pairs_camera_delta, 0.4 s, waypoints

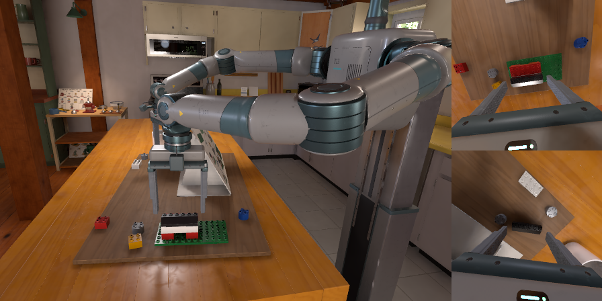R -296 -13 1243, -3 95 32, -61 -27 75, 106. L -121 149 697, -3 95 32, 100 0 9, 109. Base. Camera 1430, 3 -95 -32

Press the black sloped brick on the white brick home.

R: position x=+0 y=+0 z=+0 | L: position x=+0 y=+0 z=+0 grip=-80 | base forward=+0 left=+0 turn_left=+0.0
